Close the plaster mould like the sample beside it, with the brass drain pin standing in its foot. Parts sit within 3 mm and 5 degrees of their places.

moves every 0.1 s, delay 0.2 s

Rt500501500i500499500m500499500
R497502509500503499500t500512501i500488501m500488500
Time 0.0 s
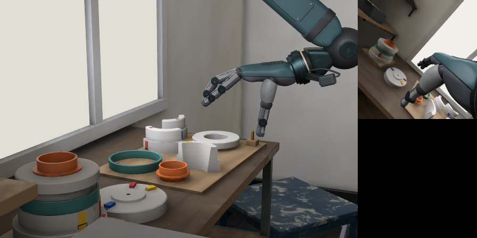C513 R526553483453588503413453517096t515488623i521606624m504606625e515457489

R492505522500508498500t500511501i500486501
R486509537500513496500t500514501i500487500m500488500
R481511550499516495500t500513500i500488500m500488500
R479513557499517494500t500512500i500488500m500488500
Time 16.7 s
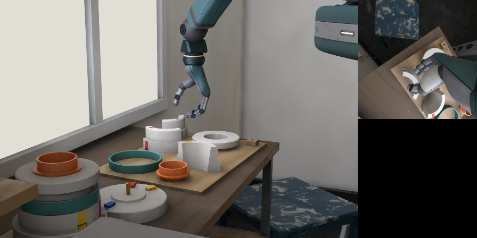C513 R503577618441580513578560482036t515521624i521572625m504573625e546474544

hold
R499500500500500500500
hold
hold
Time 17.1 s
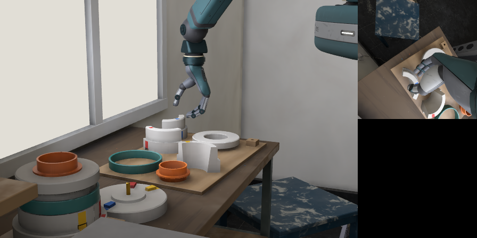C513 R503577618441580513578560482036t515521624i521572625m504573625e546473544

hold
R500509499
R500518499
R500524500
R500523501
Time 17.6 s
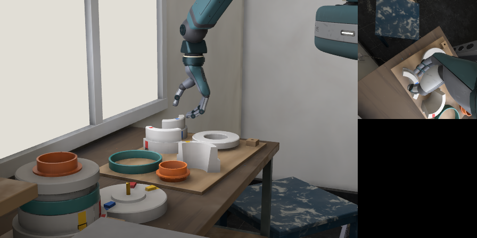C513 R503579618441580513578560482036t515521624i521572625m504573625e545477544

R501515500
hold
R500500500
Rt500505500i500495500m500495500
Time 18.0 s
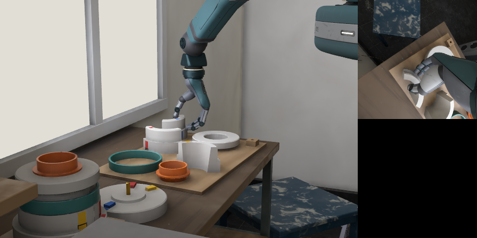C513 R503587618441580513578560482036t515521624i521572625m504573625e546484544

hold
Rt500505500i500495500m500495500
Rt500499500i500495500m500500499
Ri500495500
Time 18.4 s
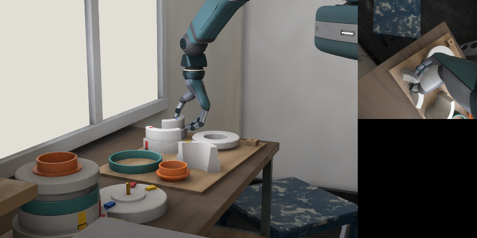C513 R503587618441580513578560482029t515524624i521567625m504570626e546484543

Rt500505499i500498499m500498499
Rt501515497i500494498m500495499
Rt502522494i499489496m500492498
Rt502520494i499488496
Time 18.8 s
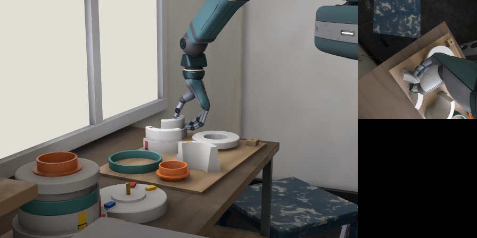C513 R503587618441580513578560482024t515527624i521564625m504567624e546484543

Ri499486496m500495499
Rm501495499
R499500500t502517495i500486495
R499498500m501495498
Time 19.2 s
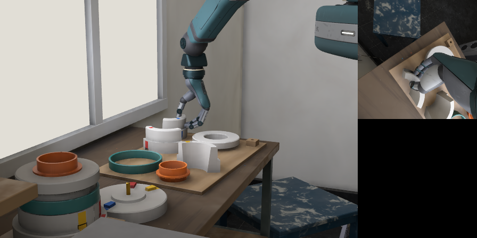C513 R503587618441580513578560482018t515530623i521563625m504564624e546484544

R499496500t502518494i499486495m500494498
R500493500
R500488500
R500484500
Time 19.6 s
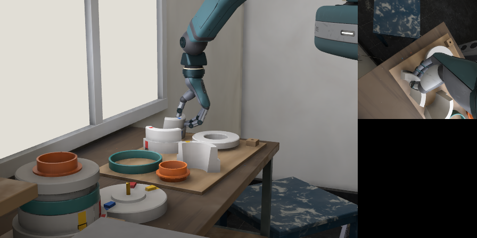C513 R503585618441580513578560482014t514533623i521561624m504562624e546482544

R500488500t504516495i500486495m500494498
R500494500
hold
hold
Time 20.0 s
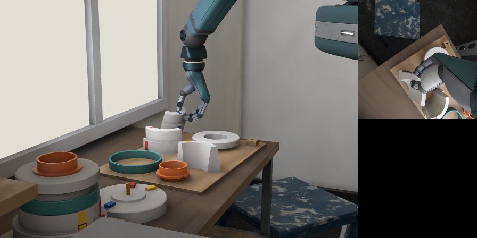C513 R503581618441580513578560482013t515533623i522561624m504562624e545477544

R500481497500497500500
R499464492500493500500
R495457478501481501500
R493465463501470500500
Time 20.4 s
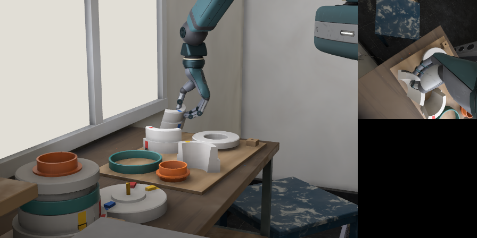C513 R503574616441580511579560486013t515533623i522561624m504562624e545469543

R490477455501462500500
R489490453501459500500
R489497453501458500500
R489498453501459500500
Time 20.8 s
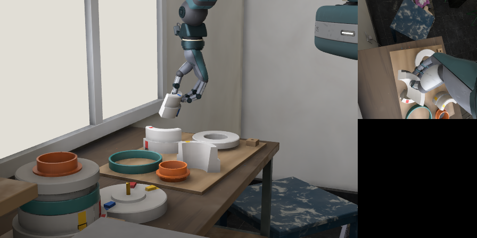C513 R499564598442580483575561526013t515533623i522561624m504561624e543448538

R488498453501459500500
R488498453501458500500t504517495i498486495m500494498
R487498454502458499500
R487498455502458500500
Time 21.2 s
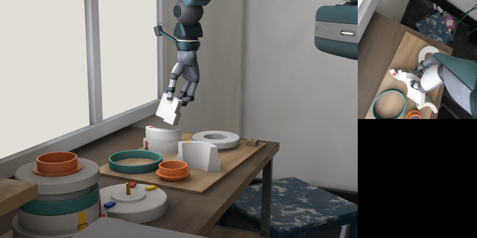C513 R495564578461580455548559565013t515533623i522561624m504561624e540440531

R487498455502458499500
R487498455502459499500
R487498455502459499500
R487498454502459499500i499485495m501493497
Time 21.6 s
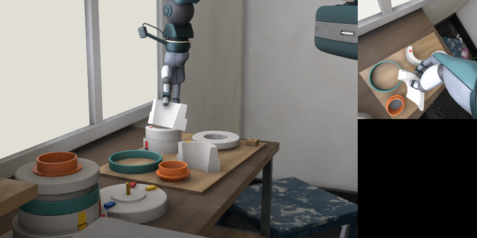C513 R491563559493582444502557582013t516533624i521561625m504561624e535434523

R487498455502459499500
R488498455502459499500
R488498455502459499500
R488498455502459499500
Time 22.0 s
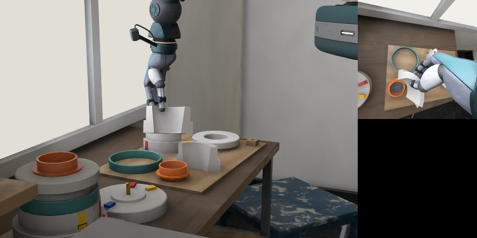C513 R488563540526584452456554571013t516533624i521561625m504560624e529431514

R489499455502458499500
R490498455503459500500
R491498455503459500500
R491499455503459499500
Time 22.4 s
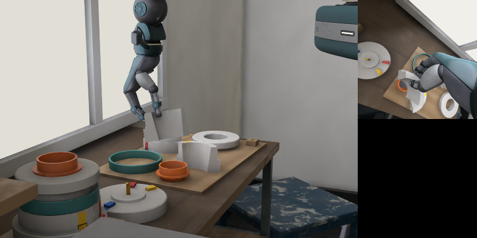C513 R484562523548585478423553536013t516533624i521561625m504560624e524428503

R491499455503459499500
R492498455503459499500
R493498456503459500500t502518494
R494499456503459500500
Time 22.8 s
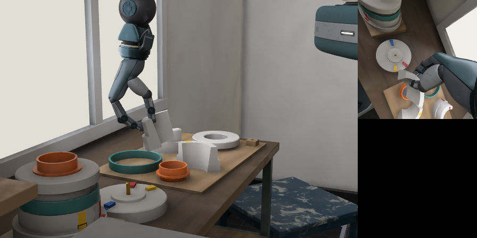C513 R481562506551585513416552489013t516533624i521561625m504560624e520426491

R494499456503459500500
R494499456503459500500
R495499457503459500500
R496499457503459501500
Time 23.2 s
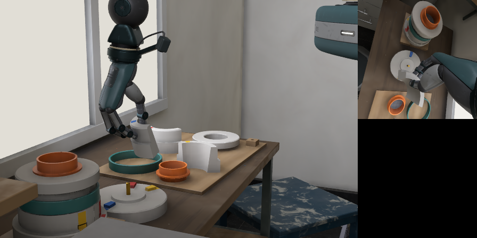C513 R478562489534584543435554446013t516533624i521561625m504560624e518424478

R496502457504460501500
R496506458504460501500
R497518465503466501500
R498529474502474501500
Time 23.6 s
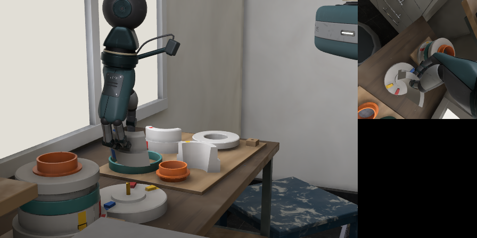C513 R475563472503581558474557422013t516533624i521561625m504560624e517424466

R498535485501486500500
R499532494500495500500
R501520499
R501507500
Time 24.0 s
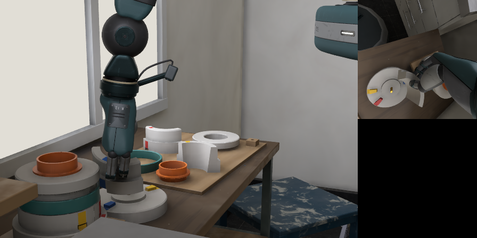C513 R474575465488580559494559419013t516533624i521561625m504560624e511434460

hold
hold
hold
hold
hold
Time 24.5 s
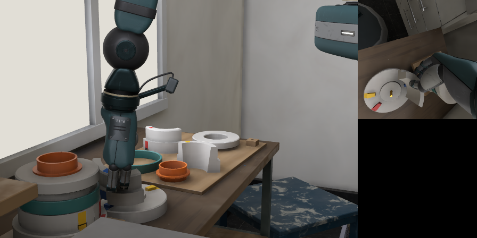C513 R474577465488580559494559419013t516533624i521561625m504560624e510436460

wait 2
R500503505500499499500
R499506509501498499500
R499509508501498499500
R499508505t502517494
R501505502
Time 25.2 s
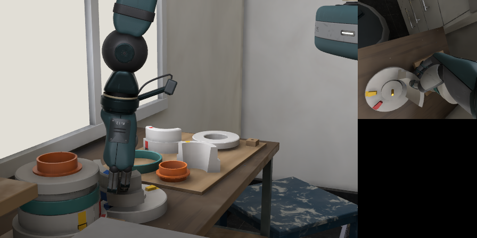C513 R473580468488580559496559420013t516533624i521561625m504560624e509438462

R500502501500500500500t501513496i499489496m500495498
Rt500504499i500496499m500498499
R500500501t500499500i500501500m500501500
R501500504500501500500t501497500i500503500m500504500
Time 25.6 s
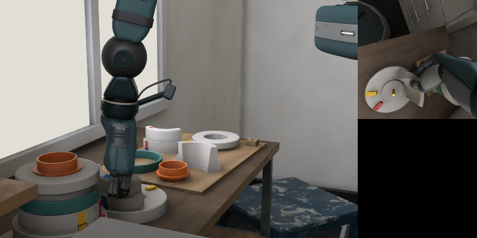C513 R473581468488580559496559420014t515532624i521561625m504560624e508439462

R501500506500502500500t501501500i500501500m500501500
R502501508500502500500t501499500i500502500m500502500
R501501508500503500500t500498500i500503500m500503500
R498502508499508500500t500497500i500504500
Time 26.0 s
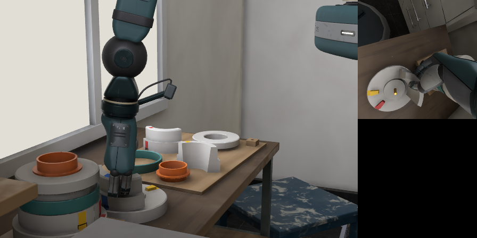C513 R474581470489580560495559420018t516530624i522563625m504563624e508439463

R495501507499512500500
R495501507499512500500t500499500i500501500
R496500505499510500500
R498501503499506500500i500501500
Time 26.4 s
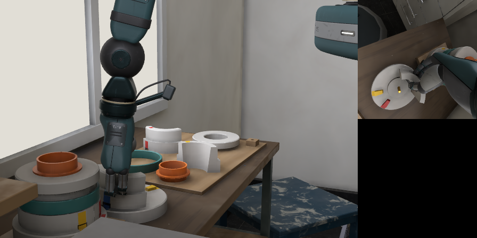C513 R473582473497580560484558420024t516527624i522566625m504566624e507440466

R499500501
Rm500501501
hold
Rt500495500i500505500m500506501
hold
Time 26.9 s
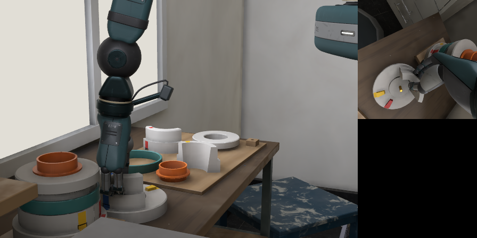C513 R473582474501581559479558421025t516527624i522567625m504567625e507440467

Rt499495500
hold
R500498500i499502500m500501500
R500485501
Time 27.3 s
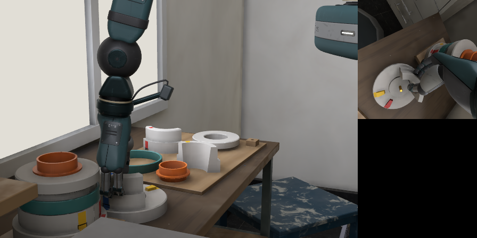C513 R473582474500581559480558421034t515522624i522571625m504572625e507440467

R500471504
R503463518500502500500
R505465535501503499500
R507480551501504498500
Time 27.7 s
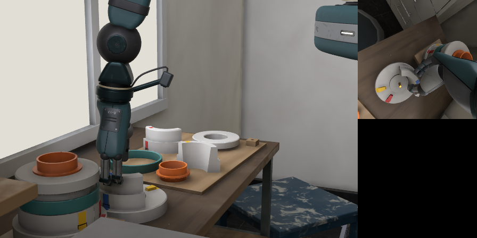C513 R473572476501580559479558421036t515521624i521573625m504572625e511432468

R508496560501504497500
R508504563501504497500
R508505564501504497500
R509505564500504498500
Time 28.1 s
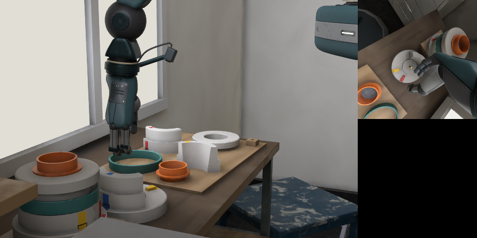C513 R476568499507580560477560423036t515521624i521573625m504572625e515429482

R510505564500504498500
R509505564500503498500
R509505564500503498500
R509505563500503498500
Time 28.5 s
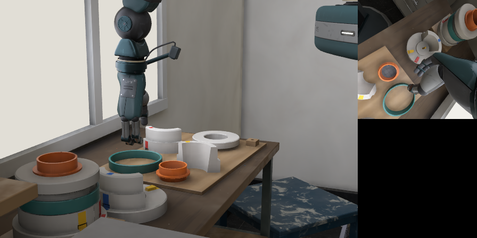C513 R480570525512579560475561425036t515521624i521573625m504572625e517434498

R509505563500502498500
R509505563499501498500
R508505563
R508505562499500499500
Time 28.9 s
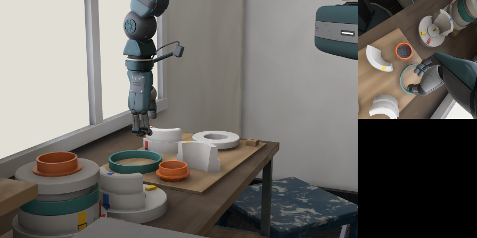C513 R483572551517579558474561425036t515521624i521573625m504572625e521441513

R508506558499500499500
R507509545
R505512530500499500500
R502509514500499500500
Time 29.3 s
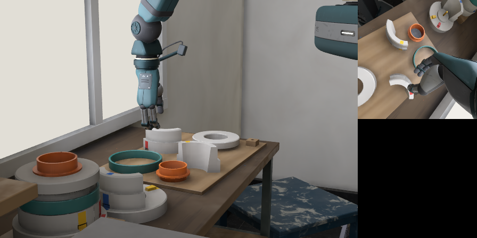C513 R487575575519580557475560424036t515521624i521573625m504572625e525452525

hold
hold
hold
hold
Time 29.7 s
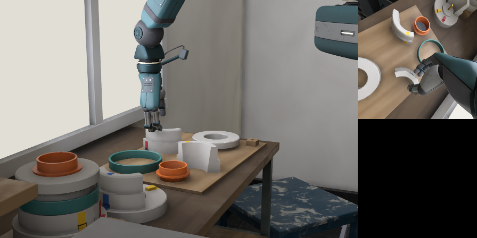C513 R487577578518580557476560424036t515521624i521573625m504572625e526456526

hold
hold
R499500500
hold
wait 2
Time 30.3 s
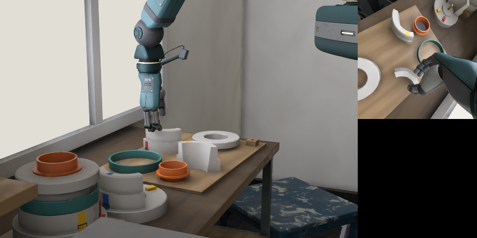C513 R487577578518580557476560424036t515521624i521573625m504572625e526456526

R501509500
R501519500
R501525500
R500523500
R500514500
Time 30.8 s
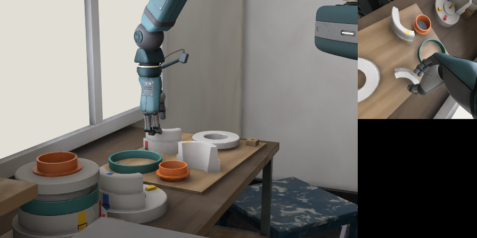C513 R487582578518580557476560424036t515521624i521573625m504572625e525461527

hold
R500500500
Rt500505500i500496500m500495500
hold
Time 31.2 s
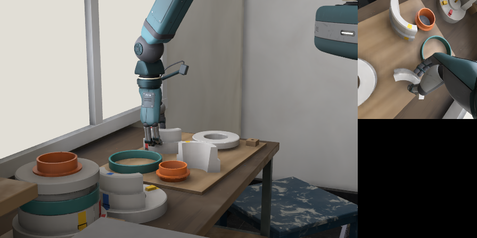C513 R487587578518580557476560424036t515521624i521573625m504572625e525464528

Rm500495500
Rt500499500i500496500m500501500
hold
Ri500496501
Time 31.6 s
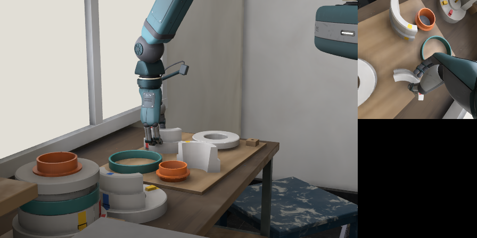C513 R487587578518580557476560424030t515524624i521568625m504569626e525464528

Rt500501500i500501500m500499500
Rt501507499i500498499m500497499
Rt501510498i500497498m500496499
R500499500t501510498i500495499m500496499
R500497500t500509498i500495499m500497499
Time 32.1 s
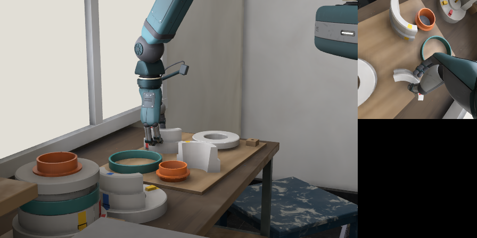C513 R487587578518580557476560424028t515525624i521566625m504569625e525464528

R500495500i500494499m500497499
R500493500t500508498i500493498m500497499
R500488500i500492498
R500484500t501507498i500492498m500497500
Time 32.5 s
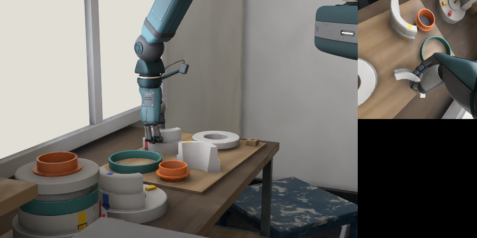C513 R487586578518580557476560424018t515532623i521564625m504565624e525463527

R500488500t502507498
R500494499t502508498i499492498m500497500
R500499499
Rt501509498i499491497m500497499
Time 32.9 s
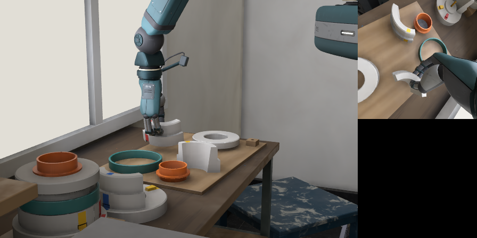C513 R487581578518580557476560424015t515533623i521562625m504563624e525459527

R499498499500501500500
R497490492500507500500m501497499
R493482482500515500500i500490497
R487484470500526500500
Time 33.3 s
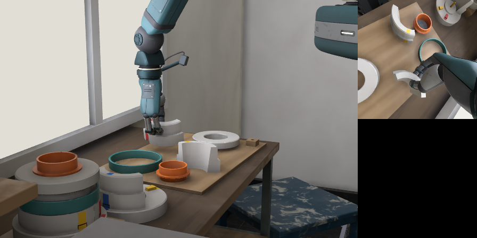C513 R487580578519580557475560424014t516533623i520562625m504562624e525458526

R483492461500534500500
R482498457500538500500
R482499457500539500500
R484501458500540500500
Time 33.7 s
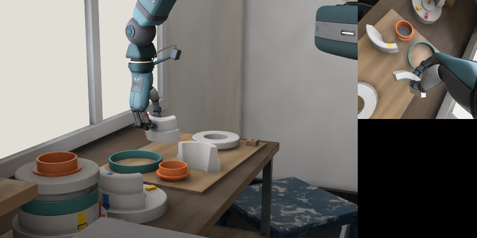C513 R482575564539580546448560440014t516533623i521561625m505562624e521453520

R484501459500540500500
R484501459500539500500
R485501459500539500500
R486501459500539500500
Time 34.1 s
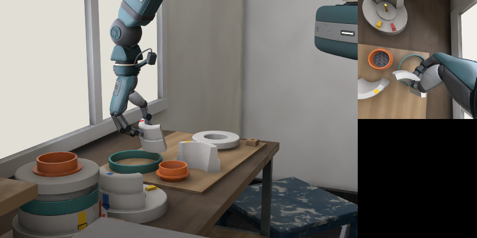C513 R476576546558580517424560477014t516533623i521561625m505562624e516451513

R486501459500539500500
R486500459500540500500
R487501458500540500500
R487501458500539500500
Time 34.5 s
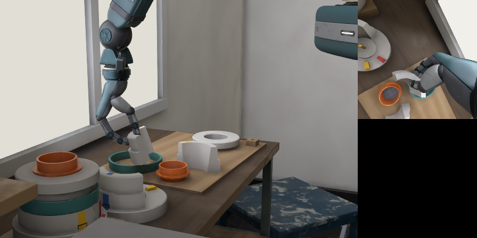C513 R470576528558580485423560520014t516533623i521561625m505562624e513449505

R487500459500538500500t502510497m500497499
R489500465500532500500
R493500473500525500500
R496500485500514500500
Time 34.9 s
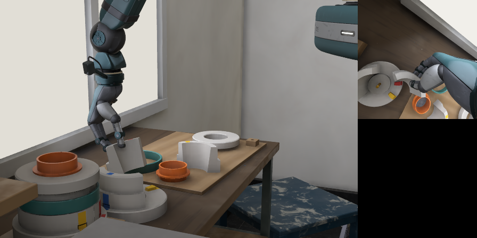C513 R464577509542580457445560558014t516533623i521561625m505562624e510446497

hold
R500499500500501500500
R500499501
hold
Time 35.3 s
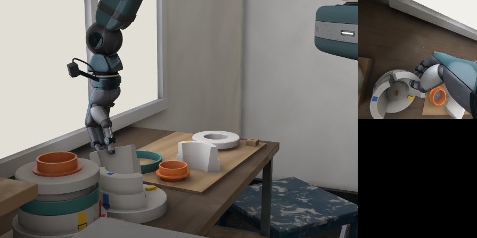C513 R463577503534580450455560566014t516533623i521561625m505561624e509446495

R500500500
R502504498500499501500
R504508496
R504510496500499501500
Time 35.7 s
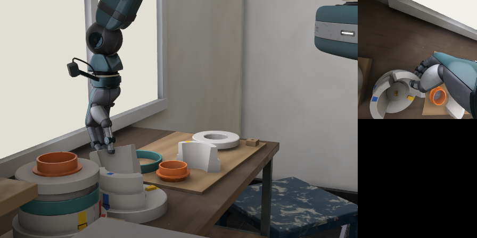C513 R463577504533580450455560566014t516533623i521561625m505561624e509446495

R503509498
hold
R501502500t501507498i500493498
Rt500503500i500498500m500499500
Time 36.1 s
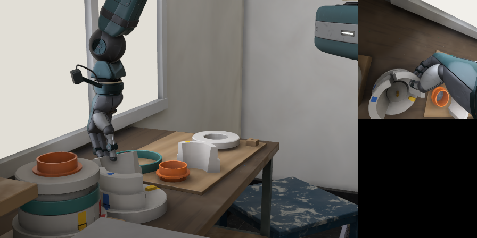C513 R464581502533581451454559566014t516533623i521561625m505561624e509448495

Rt500499500i500501500m500501500
Rt500498500i500504500m500504500
Rt500498500
hold
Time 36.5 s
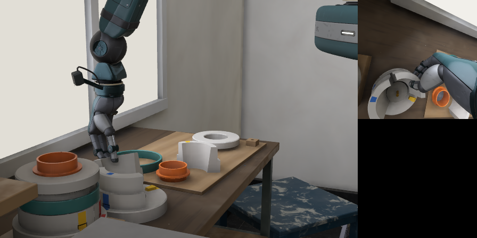C513 R464581502533581451454559566016t516531624i521562625m505562624e509448495

hold
Rt500500499
hold
R501500497500499500500t501500499
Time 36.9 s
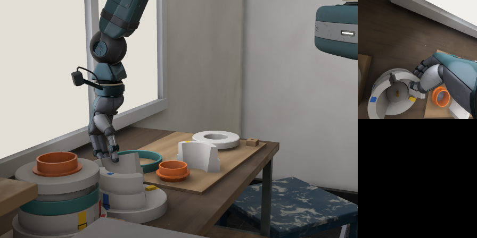C513 R464581502533581451454559566021t516529624i521565625m505565624e509448495

R503500495
R504501493500499500500
R504501493500499500500t500501500
R504501493500499500500
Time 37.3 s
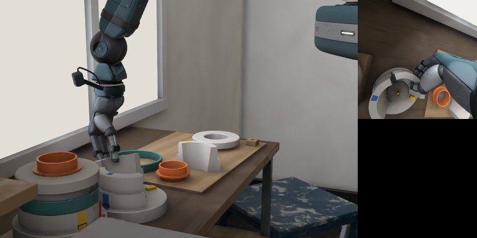C513 R465581501533581451453559566022t516528623i521565625m505565624e509447494

R504501494500499500500
R503501496500499500500
hold
hold
